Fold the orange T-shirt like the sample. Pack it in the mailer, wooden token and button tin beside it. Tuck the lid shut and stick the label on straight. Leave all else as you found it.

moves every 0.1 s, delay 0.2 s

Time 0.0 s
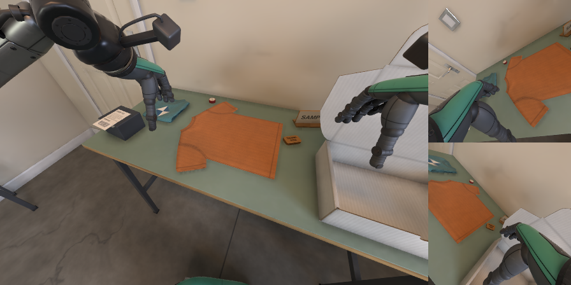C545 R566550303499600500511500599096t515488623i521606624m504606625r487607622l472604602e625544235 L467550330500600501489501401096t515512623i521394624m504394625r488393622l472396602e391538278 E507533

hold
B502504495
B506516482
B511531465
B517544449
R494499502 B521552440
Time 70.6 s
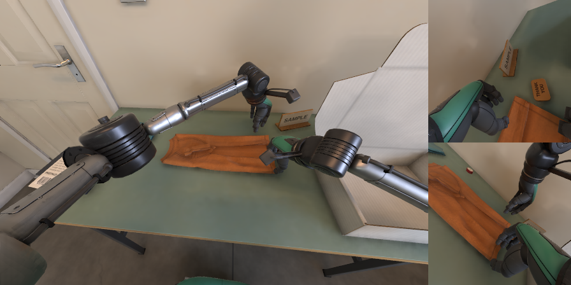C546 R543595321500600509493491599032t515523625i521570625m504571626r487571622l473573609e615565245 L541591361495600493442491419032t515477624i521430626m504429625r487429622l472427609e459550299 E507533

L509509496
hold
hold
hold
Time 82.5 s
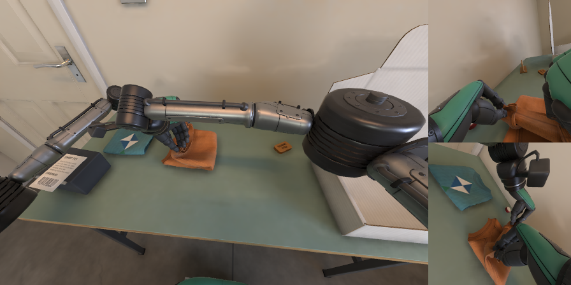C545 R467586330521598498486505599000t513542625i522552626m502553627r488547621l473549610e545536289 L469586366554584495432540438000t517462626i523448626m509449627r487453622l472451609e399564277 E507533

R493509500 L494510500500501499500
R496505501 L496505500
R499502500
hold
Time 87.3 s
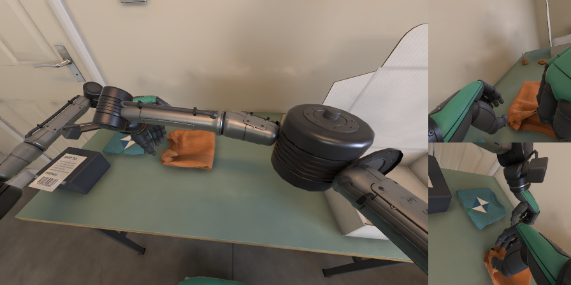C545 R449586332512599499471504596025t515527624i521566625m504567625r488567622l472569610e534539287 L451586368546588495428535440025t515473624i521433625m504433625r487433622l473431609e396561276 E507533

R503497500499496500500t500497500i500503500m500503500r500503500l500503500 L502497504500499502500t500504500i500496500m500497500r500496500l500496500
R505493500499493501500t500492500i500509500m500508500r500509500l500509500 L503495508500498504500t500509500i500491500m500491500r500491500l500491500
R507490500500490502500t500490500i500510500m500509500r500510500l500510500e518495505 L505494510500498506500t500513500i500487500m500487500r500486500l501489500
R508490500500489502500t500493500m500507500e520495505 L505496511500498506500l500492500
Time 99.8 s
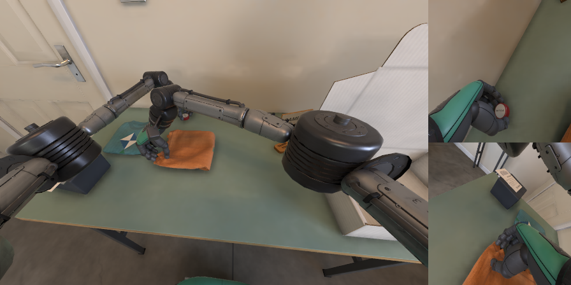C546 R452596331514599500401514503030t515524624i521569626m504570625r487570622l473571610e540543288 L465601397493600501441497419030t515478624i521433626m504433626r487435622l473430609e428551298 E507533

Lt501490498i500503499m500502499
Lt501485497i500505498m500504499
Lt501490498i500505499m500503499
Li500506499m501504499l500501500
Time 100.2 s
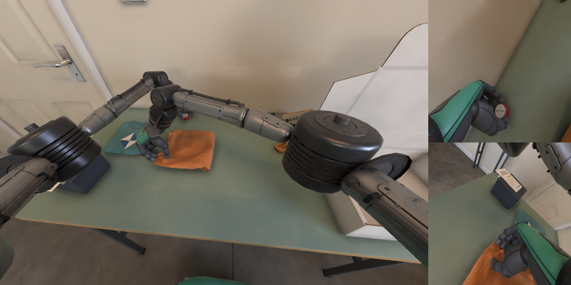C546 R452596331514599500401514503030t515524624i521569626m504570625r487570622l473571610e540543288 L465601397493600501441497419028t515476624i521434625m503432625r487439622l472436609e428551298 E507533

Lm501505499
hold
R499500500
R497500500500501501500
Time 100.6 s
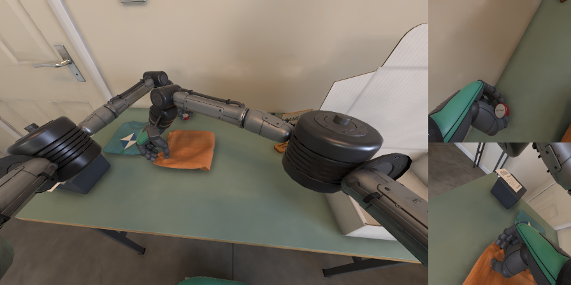C546 R452596331514599500401514503030t515524624i521569626m504570625r487570622l473571610e540543288 L465601397493600501441497419028t515476624i522434626m504432626r487439622l472437609e428551298 E507533

R494500500500501502500
R493500500500500504500
R492500501500500505500
R492499501500500506500
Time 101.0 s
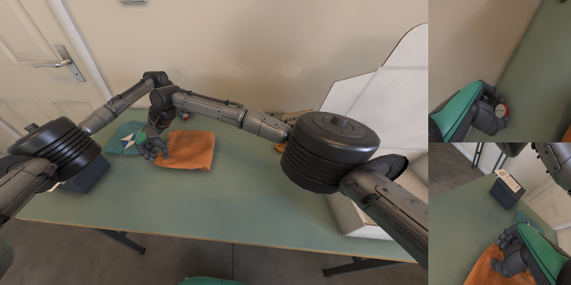C546 R450596331511599500401511503030t515524624i521569626m504570625r487570622l473571610e539543287 L465601397493600501441497419028t515476624i522434626m504433626r487439622l472437609e428551298 E507533

R492496501501500507500
R492493501501500508500
R494491501500500509500
R495488500500500509500e510497503
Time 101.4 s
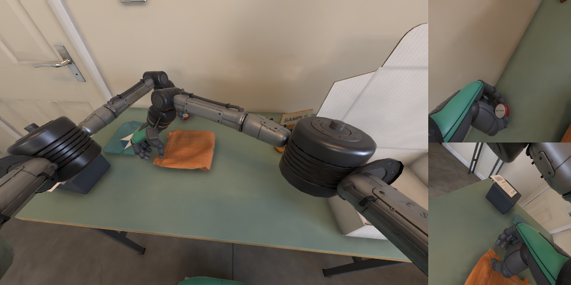C546 R446595331500600500400500503030t515524624i521569626m504570625r487570622l473571610e540545287 L465601397493600501441497419028t515477624i522434626m504433626r487439622l472437609e428551298 E507533

R498485501501500508500e513491504
R501482500501500506500
R502483500500500505500
R501489500
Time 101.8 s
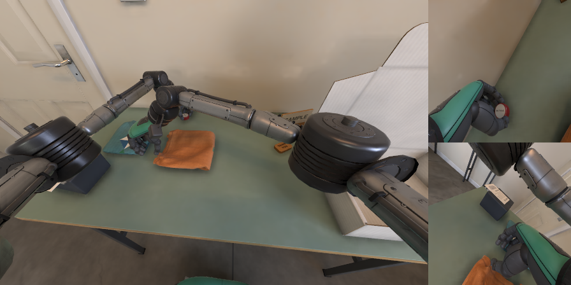C546 R444589331490600501401490503030t515524624i521569626m504570625r487570622l473571610e544543288 L465600397493600501441497419028t515477624i522435626m504433626r487439622l472437609e428551298 E507533

R500496500
hold
hold
R505499500t500496500i500504499m500503500r500504500l500504500 L500491499
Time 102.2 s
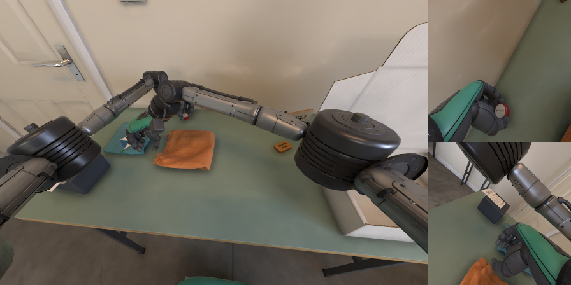C546 R445586331488599501401488503030t515524624i521569626m504570625r487570622l473571610e546543289 L465600397493600501441497419028t515477624i522435626m504433626r487439622l472437609e428551298 E507533

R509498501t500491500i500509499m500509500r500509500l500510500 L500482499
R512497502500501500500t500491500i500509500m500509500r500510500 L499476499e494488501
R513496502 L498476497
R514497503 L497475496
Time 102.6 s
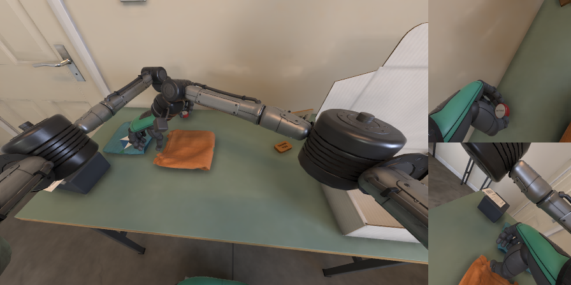C546 R447586332488599501401488504044t515517624i521577625m504577625r487577622l472580610e548543289 L465595397493600501441497419028t515477624i522434626m504433626r487439622l472437609e427548298 E507533

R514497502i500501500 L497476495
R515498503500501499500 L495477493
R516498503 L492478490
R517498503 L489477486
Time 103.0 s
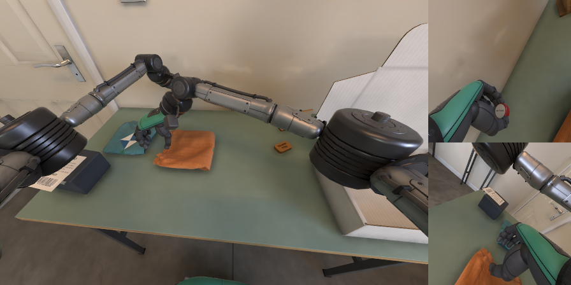C546 R453585333488599501401488505049t515515624i521579625m504579625r487580622l472581610e554543289 L463585395493600501441497419028t515477624i522434626m504433626r487439622l472437609e422545298 E507533

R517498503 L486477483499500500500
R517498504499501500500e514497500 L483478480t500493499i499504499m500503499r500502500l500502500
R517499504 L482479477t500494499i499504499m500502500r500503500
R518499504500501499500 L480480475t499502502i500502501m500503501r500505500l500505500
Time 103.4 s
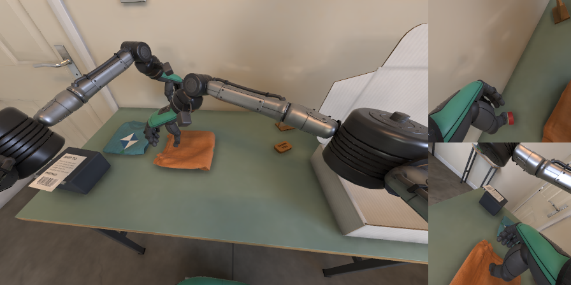C546 R460584335489599501401489506049t515515624i521579625m504579625r487580622l472581610e560543289 L458576388493600501442497419014t516467622i521440624m504437624r487439622l472438609e413544294 E507533

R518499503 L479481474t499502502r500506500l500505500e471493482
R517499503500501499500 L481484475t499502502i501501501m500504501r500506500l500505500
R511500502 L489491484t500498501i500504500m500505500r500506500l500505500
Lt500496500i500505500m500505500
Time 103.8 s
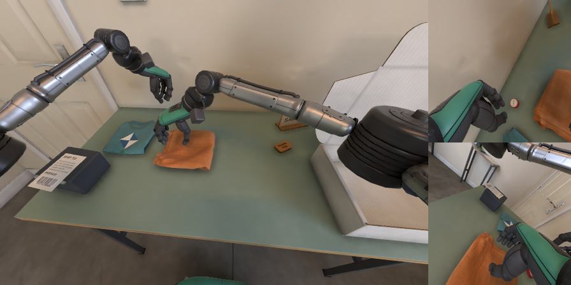C546 R468584337490599501401490507049t515515624i521579625m504579625r487580622l472581610e565542289 L449568378493600501442497419011t515468624i521442625m504440625r487446622l472443609e401542287 E507533

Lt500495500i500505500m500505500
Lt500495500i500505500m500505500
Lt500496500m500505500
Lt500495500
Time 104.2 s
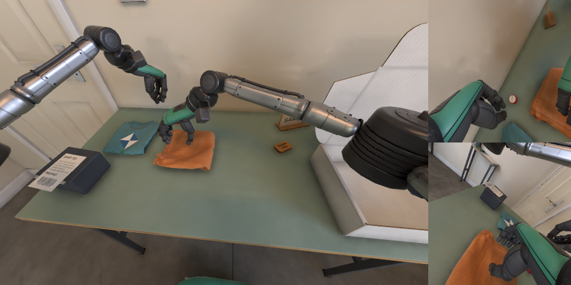C546 R469584337490599501401490507049t515515624i521579625m504579625r487580622l472581610e566542288 L449568376493600501441496419001t515463624i521448626m504447626r487449622l472447609e400542286 E507533

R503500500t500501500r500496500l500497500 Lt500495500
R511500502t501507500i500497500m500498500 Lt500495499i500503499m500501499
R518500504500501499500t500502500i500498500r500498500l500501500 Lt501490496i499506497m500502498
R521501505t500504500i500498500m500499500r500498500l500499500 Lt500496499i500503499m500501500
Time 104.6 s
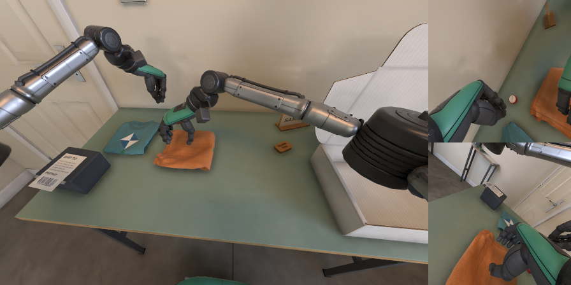C546 R471584337490599501401490507047t515516624i521579625m504579625r487577622l472579610e567543288 L449568376493600501441496419000t515459625i521449626m504450625r487450622l472447609e400542286 E507533

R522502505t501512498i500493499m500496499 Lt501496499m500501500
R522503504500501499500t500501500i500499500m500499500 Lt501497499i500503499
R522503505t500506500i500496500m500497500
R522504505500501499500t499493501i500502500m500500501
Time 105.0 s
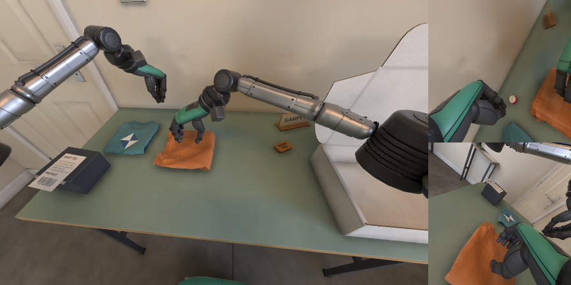C546 R479585339491600501401491508034t516525623i521573625m504575625r487576622l472578610e573544287 L449568376493600501441496419000t515459624i522449626m504450625r487450622l472447609e400542286 E507533

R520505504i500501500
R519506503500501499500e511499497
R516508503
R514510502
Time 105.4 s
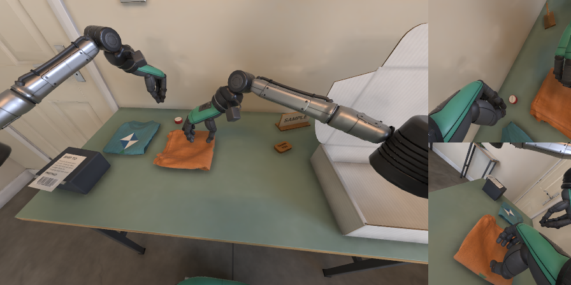C546 R488587341492600501401492510041t515519624i521575625m504575626r487576622l472578610e578544285 L449568376493600501441496419000t515459624i521449626m504450625r487450622l472447609e400542286 E507533

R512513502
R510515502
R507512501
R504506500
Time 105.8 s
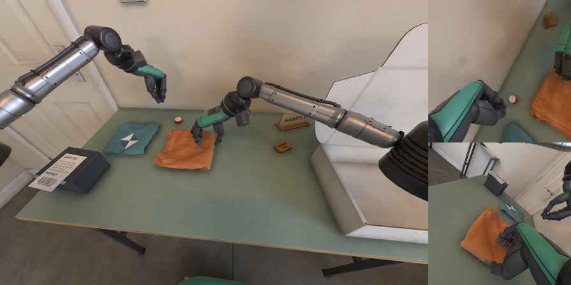C546 R493593342492600501401492510042t514518624i521575625m504576626r487576622l472578610e581547284 L449568376493600501441496419000t515459624i521449626m504450625r487450622l472447609e400542286 E507533

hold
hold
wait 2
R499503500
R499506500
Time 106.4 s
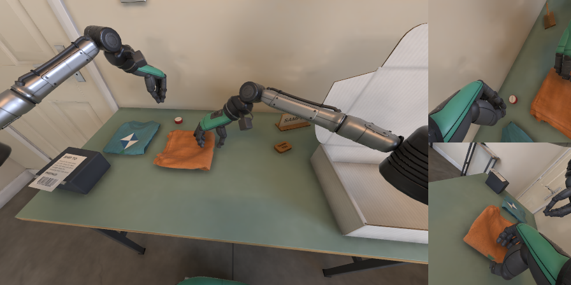C546 R494594342493600501401492510042t514518624i521575625m504576626r487576622l472578610e582548283 L449568376493600501441496419000t515459624i521449626m504450625r487450622l472447609e400542286 E507533

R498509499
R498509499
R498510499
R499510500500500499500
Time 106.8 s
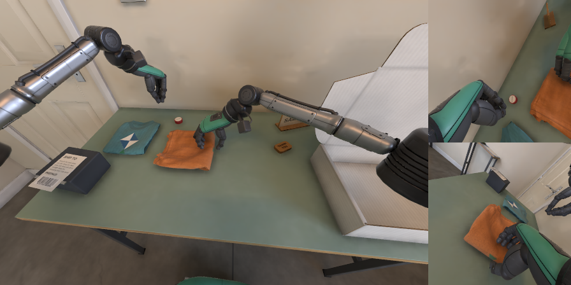C546 R493597342492600501401492510042t514518624i521575625m504576626r487576622l472578610e581549283 L449568376493600501441496419000t515459624i521449626m504450625r487450622l472447609e400542286 E507533

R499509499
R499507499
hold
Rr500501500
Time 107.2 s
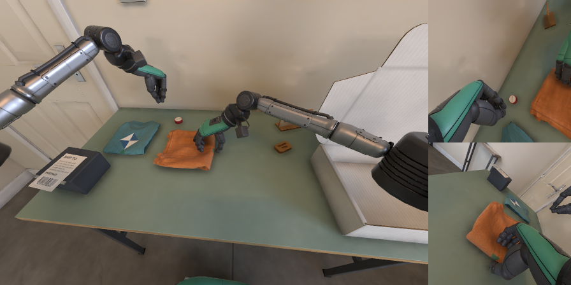C545 R493601342493600501401493510041t514518624i521574625m504575625r487575622l472578610e580551283 L449568376493600501441496419000t515459624i521449626m504450625r487450622l472447609e400542286 E507533

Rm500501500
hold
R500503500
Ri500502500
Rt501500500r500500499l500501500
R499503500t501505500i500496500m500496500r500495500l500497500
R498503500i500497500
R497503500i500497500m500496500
